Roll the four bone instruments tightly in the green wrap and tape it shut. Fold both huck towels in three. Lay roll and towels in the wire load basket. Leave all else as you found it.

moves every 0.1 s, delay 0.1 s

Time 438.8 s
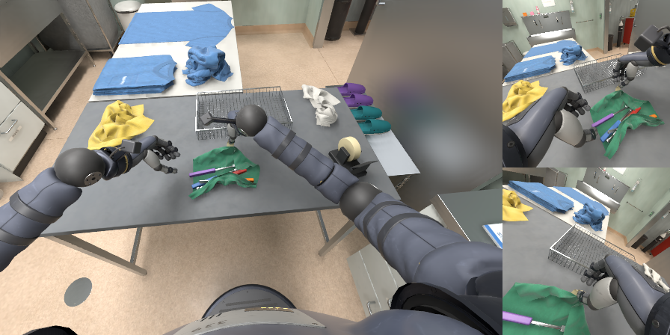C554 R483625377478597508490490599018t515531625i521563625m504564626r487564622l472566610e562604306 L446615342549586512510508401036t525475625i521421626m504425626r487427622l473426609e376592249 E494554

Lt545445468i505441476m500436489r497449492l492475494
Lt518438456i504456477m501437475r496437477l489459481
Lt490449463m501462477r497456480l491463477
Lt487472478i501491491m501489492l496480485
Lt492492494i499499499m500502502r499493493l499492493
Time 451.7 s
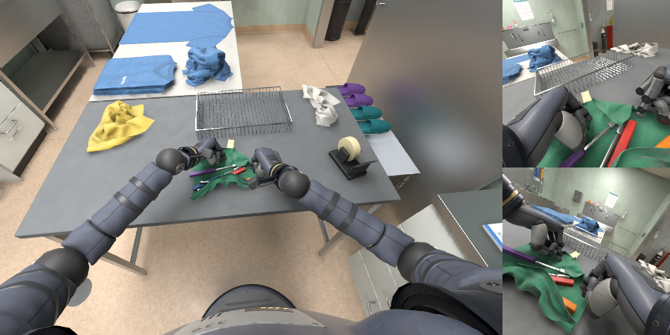C554 R501643360462588529483463591000t521544580i517548624m507543574r490540567l477539560e590616277 L475643369548587513494518402000t521455580i517450625m506456574r490460566l478461560e406611272 E494554

R499500507501504498500e493502503
R499500506501504498500e491504500
R499499506501504498500 Li499498501
R499501505501504498500
R498500505501504498500
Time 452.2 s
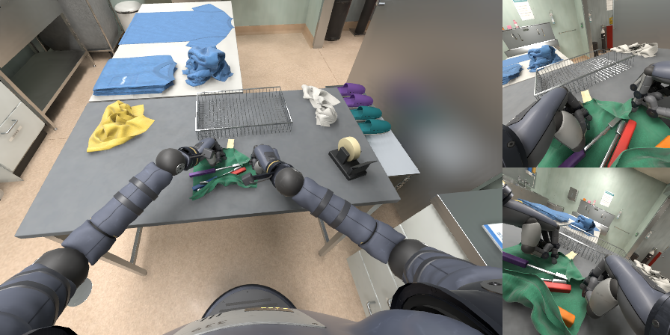C554 R501643363468589533488461591000t521544580i517548624m507543574r490540567l477539560e585618278 L475644369548587513494518402000t521455580i517450625m506456574r490460566l478461560e406611272 E494554

R499500505501504498500
R499500505501504499500 Li499499500
R499500505501504499500
R498500505501504498500
R498500505501504498500 Li499500500
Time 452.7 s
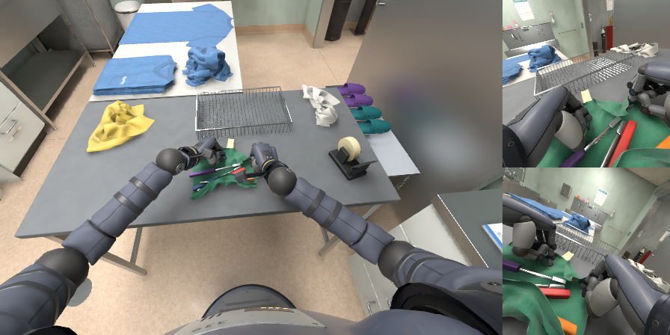C554 R500643366473589537494460591000t521544580i517548624m507543574r490540567l477539560e580620278 L475644369548587513494518402000t521455580i517450625m506456574r490460566l478461560e406611272 E494554

R499500505502504498500 Li499501500
R500500506502504498500 L500503500
R501500507501504499500
R501499508 Li500501499
R502499509 Li500501499
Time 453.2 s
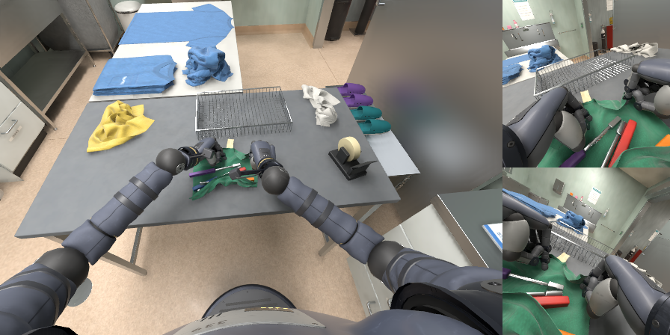C554 R501642369477588541499458591000t521544580i517548624m507543574r490540567l477539560e576621279 L475644369548587513494518402000t521455580i517451625m506456574r490460566l478461560e406611272 E494554

R504500511500500499500 Li500502499
R505500512
R505500512 Li500503499
R505500511 Li500504499
R506500510 Li500505498
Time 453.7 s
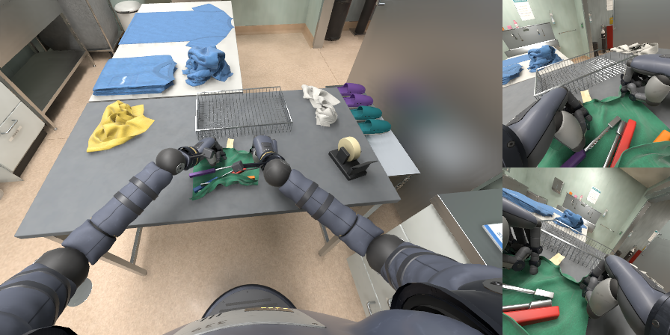C554 R503642375478589541498458591000t521544580i517547624m507543574r490540567l477539560e576619282 L475644369548587513494518402000t521455580i517451625m506456574r490460566l478461560e406611272 E494554

R507500510 Li501507497
R509500509 L500503499
R509499508 L500503499i500502499
R509500508 Li500501499
R508500507 Li500502499
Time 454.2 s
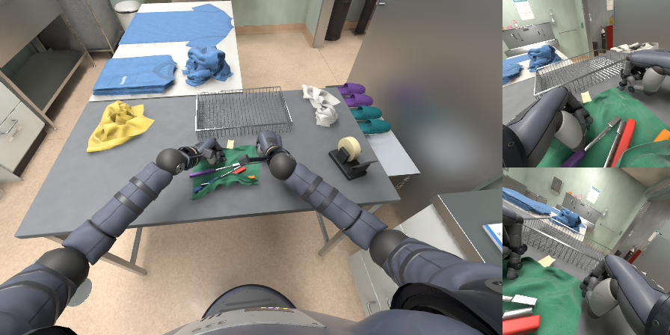C554 R507642380478589541498458591000t521544580i517548624m507543574r490540567l477539560e578617284 L475644369548587513494518402000t521455580i518456622m506456574r490460566l478461560e406611271 E494554

R506500505
R504500504 L500503500i500501500
Li500502499
L500503499i500503499
Li501504498
hold
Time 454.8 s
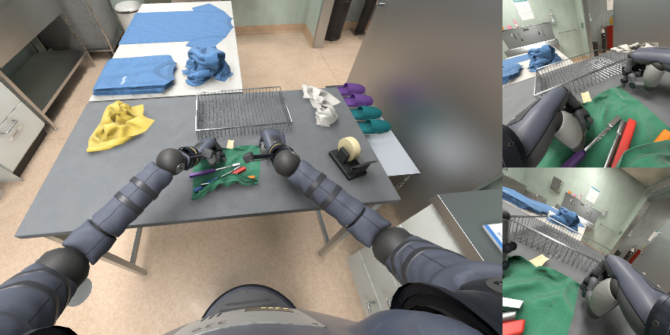C554 R509642382478589541498458591000t521544580i517548624m507543574r490540567l477539560e579617285 L475644369548587513494518402000t521455580i518458622m506456574r490460566l478461560e406611272 E494554

R499499499
R496496497e501499502
R493493495
R491495494
R489499494
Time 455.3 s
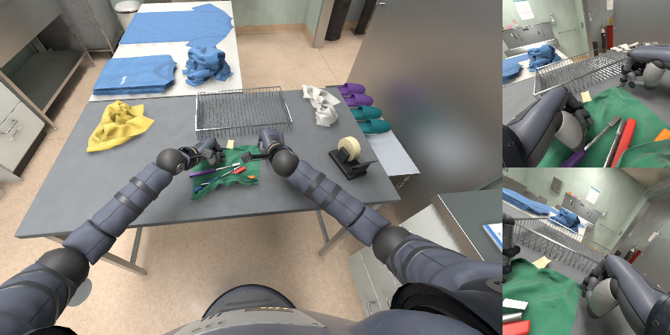C554 R507640380478589541498458591000t521544580i517548624m507543574r490540567l477539560e579617285 L475644369548587513494518402000t521455580i519461620m506456574r490460566l478461560e406611271 E494554

R491505495
R494508496 Li500501500
R497506498
L500503499
hold
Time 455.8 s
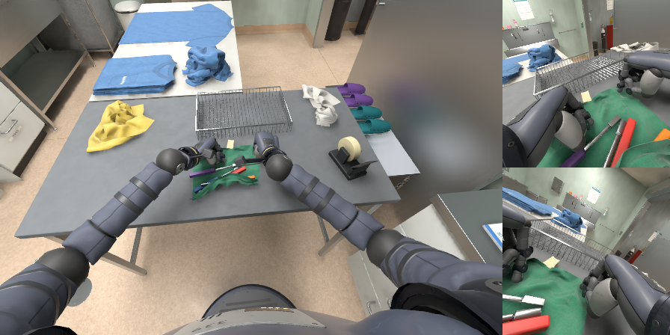C554 R504642378478589541498458591000t521544580i517548624m507543574r490540567l477539560e576618284 L475644369548587513494518402000t521456580i519461620m506456574r490460566l478461560e406611271 E494554

L500502500i499500500
hold
R501501500 L500503500i499499500
R501502501
L500502499i499498501
Li499498501
Li499498501
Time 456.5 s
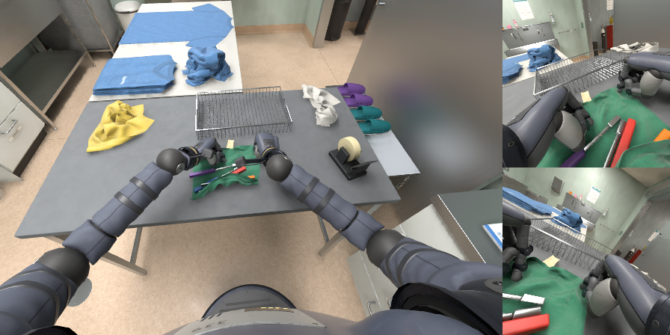C554 R504643379478589541498458591000t521544580i517548624m507543574r490540567l477539560e576618284 L476644369548587513494518402000t521456580i519461621m506456574r490460566l478461560e406611271 E494554

R500501500
Li499497501
R500502500
Li498497501
hold
Li499498501
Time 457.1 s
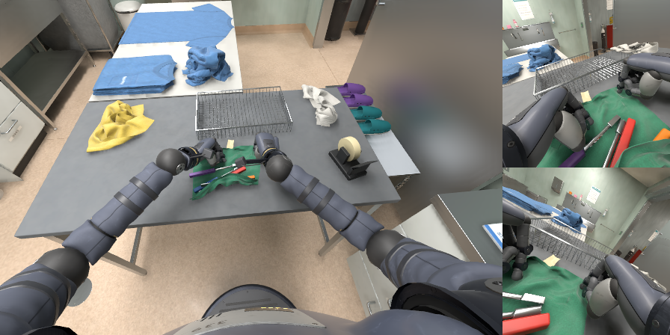C554 R504643378478589541498458591000t521544580i517548624m507543574r490540567l477539560e576618284 L475644369548587513494518402000t521455580i519460621m506456574r490460566l478461560e406611271 E494554

hold
L499502500i499499501
L497500501
R500501500 L495499502
R499502500 L494498502500500501500
L494498501500500503500
L496498500501500504500i499497501
R501502500 L497499499502499504500i499494503
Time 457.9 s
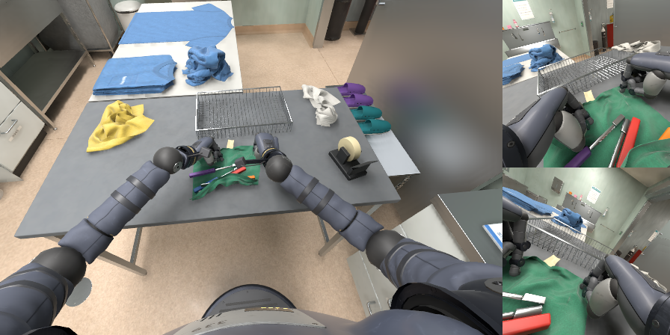C554 R504644378478589541498458591000t521544580i517548625m507543574r490540567l477539560e576618283 L473643369545588513493518402000t521455580i518459622m506456574r490460566l478461560e405610272 E494554

L496500499502499504500
R500503500 L496500500502499504500i499496502
L496500500502499504500
L496500500501499503500
L496500500501499504500
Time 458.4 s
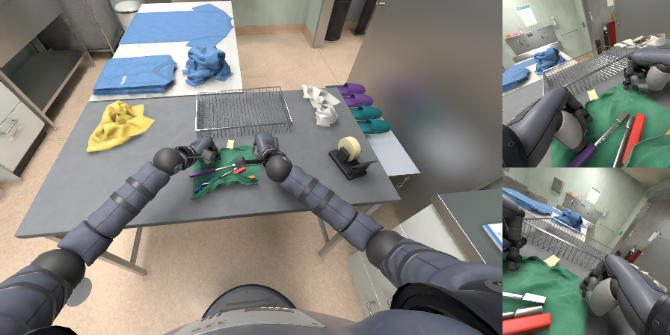C554 R504644379478588541498457590000t521544580i517548625m507543574r490540567l477539560e576618283 L471643369539591517493521402000t521455580i517452625m506456574r490460566l478461560e405611271 E494554

L496500500502499504500
L496500500502500504500
L495500500501500504500
L494500500501499504500
L493501501501499503500
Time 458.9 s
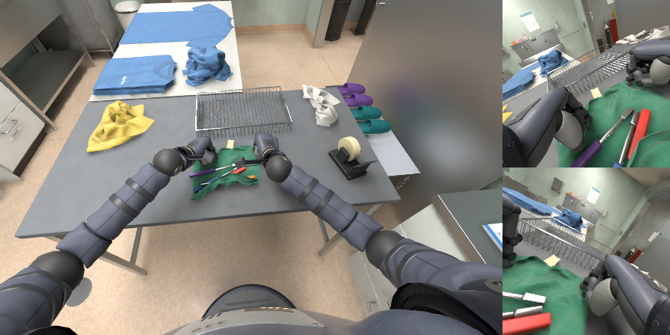C554 R504644379478588541498457590000t521544580i517548625m507543574r490540567l477539560e576618283 L468643369531593520493523403000t521456580i517453624m506456574r490460566l478461560e404611270 E494554

L492501502
L490500503
L489500503
L489500503
L488500504
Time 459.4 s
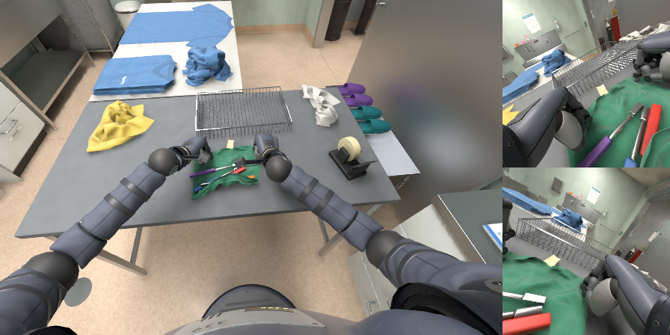C554 R504644379478588541498457591000t521544580i517548625m507543574r490540567l477539560e576618283 L463643370529593520493523403000t521456580i517453624m506456574r490460566l478461560e402609269 E494554

L488500505
L488500505
L489500505
L489499506
L489499507
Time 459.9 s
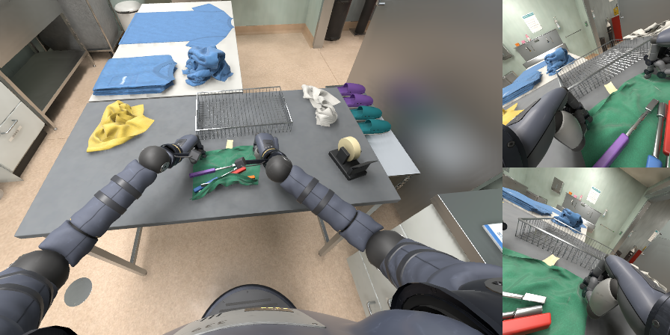C554 R504644379478588541498457590000t521544580i517548625m507543574r490540567l477539560e576618283 L456643372530593520493523403000t521456580i517453624m506456574r490460566l478461560e399607270 E494554

L489500507
L489501507
L489500507
L489500507
L489500507
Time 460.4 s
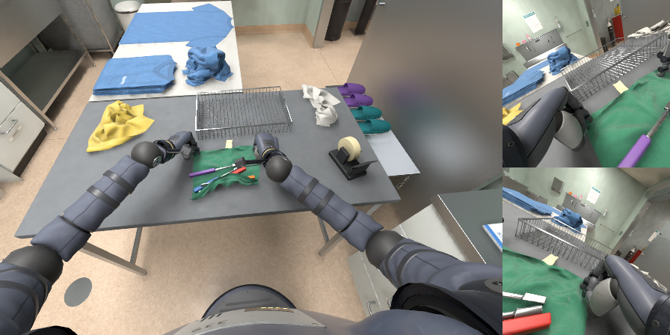C554 R504644379478588541498457590000t521544580i517548625m507543574r490540567l477539560e576618283 L450643376530593520493523403000t521456580i517453624m506456574r490460566l478461560e397604272 E494554

L490500507
L491499507
L492500506
L494501505
L495500504
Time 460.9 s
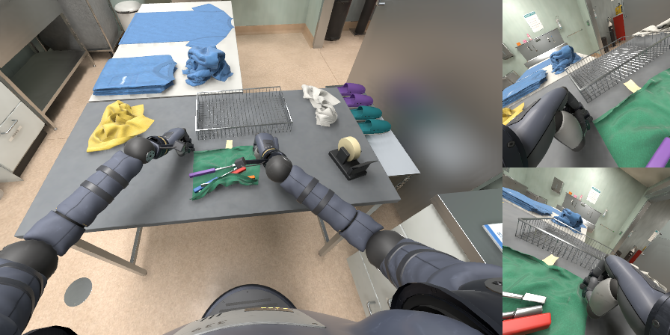C554 R504644379478588541498457590000t521544580i517548625m507543574r490540567l477539560e576618283 L445643379530593520493523403000t521456580i517453624m506456574r490460566l478461560e396602273 E494554

hold
hold
hold
L499498493499500501500
L497495486498500501500
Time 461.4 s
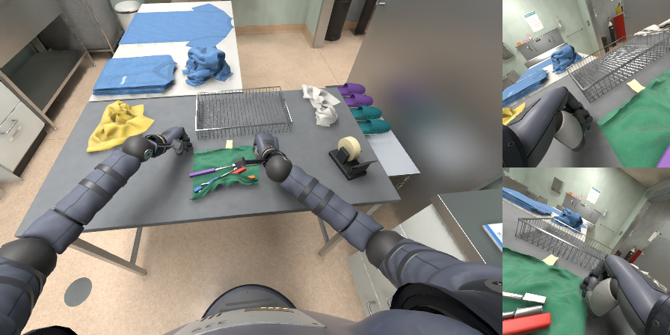C554 R504644379478588541498457591000t521544580i517548625m507543574r490540567l477539560e576618283 L444643380529593520493523403000t521456580i517453624m506456574r490460566l478461560e395602273 E494554

L494493479496499501500
L493492474494500501500e482491487
L495494471494500500500
L498497470496500500500
L501500469
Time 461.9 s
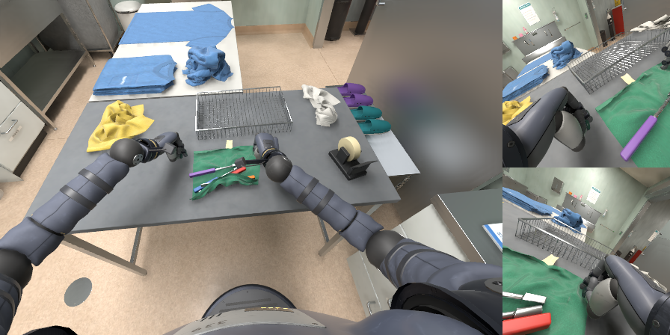C554 R504644379478588541498457590000t521544580i517548625m507543574r490540567l477539560e576618283 L442639366528595513493516401000t521456580i517453624m506456574r490460566l478461560e387599264 E494554

L503502469
L505504472
L505505477
L506507487
L507509495
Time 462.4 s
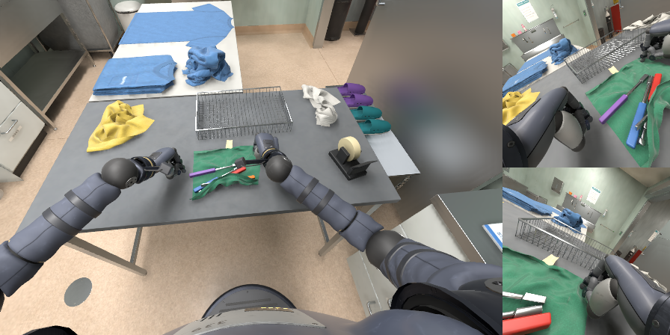C554 R504644379478588541498457590000t521544580i517548625m507543574r490540567l477539560e576618283 L444641351528595512493515401000t521456580i517453624m506456574r490460566l478461560e383600255 E494554

hold
hold
hold
hold
Ri500499499
L500501501
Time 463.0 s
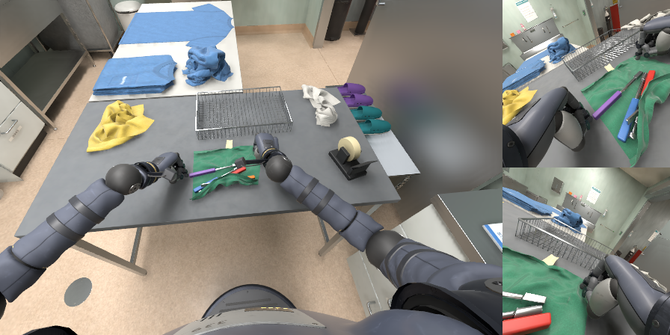C554 R504644379478588541498457590000t521544580i517548624m507543574r490540567l477539560e576618283 L445642351528595512493515401000t521456580i517453624m506456574r490460566l478461560e384601254 E494554

L501501502499500500500
L503500502499500499500
L505499502
L505500502
L505500502
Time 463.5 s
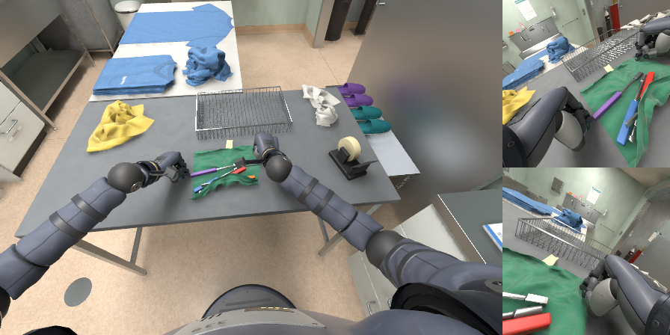C554 R504644379478588541498457590000t521544580i517546624m507543574r490540567l477539560e576618283 L447642351529595511493514401000t521456580i517453624m506456574r490460566l478461560e385601255 E494554

L506500502
L506500503
L505500503
L505500502
Ri500501500 L506500502
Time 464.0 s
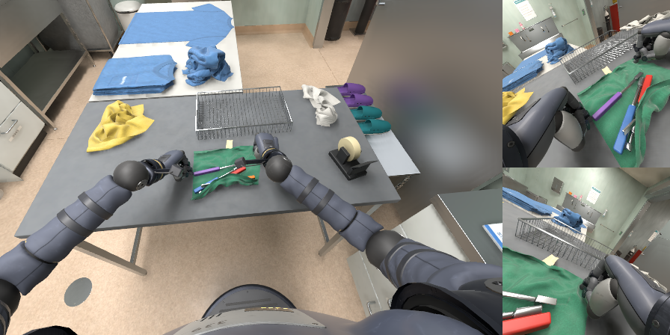C554 R504644379478588541498457590000t521544580i517546624m507543574r490540567l477539560e576618283 L450642353528595511493514401000t521456580i517453624m506456574r490460566l478461560e387603257 E494554

L506501502
Ri500502500 L505501502
L505500502
Ri499503500 L506500502
Ri499503500 L506500502
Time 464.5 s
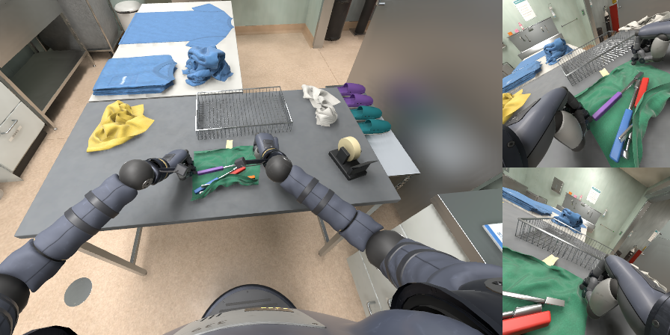C554 R504644379478588541498457590000t521544580i518547624m507543574r490540567l477539560e576618283 L453643354529595511493514401000t521456580i517453624m506456574r490460566l478461560e389604259 E494554

Ri499504501 L505500503
Ri499505501 L505500503
Ri499505501 L505500502
R501503500i499506501 L505500502
Ri499506501 L503500502
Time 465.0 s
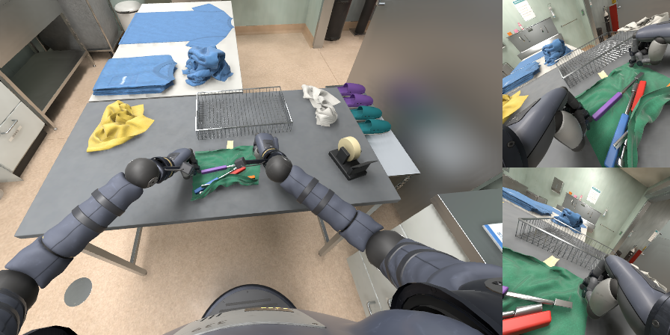C554 R504644378478588541498458591000t521544580i517548624m507543574r490540567l477539560e576618283 L456642355529595511493514401000t521456580i517453624m506456574r490460566l478461560e391606261 E494554

Ri499507501
hold
Ri499507501
hold
Ri499507501 L500500500
L498496497
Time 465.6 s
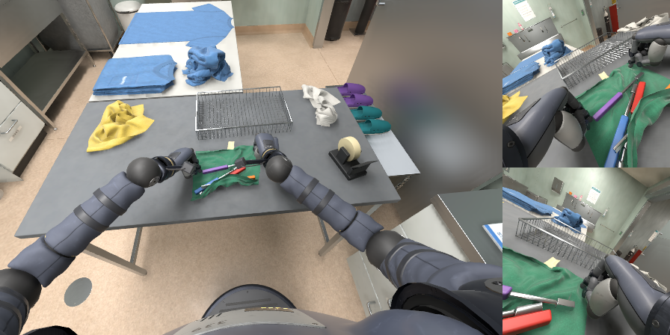C554 R504644378478588541498458591000t521544580i517550625m507543574r490540567l477539560e576618283 L456642355529595511493514401000t521456580i517453624m506456574r490460566l478461560e392606261 E494554

L495491494
L492489488
L492491481
L493494477
L494497475e485490481
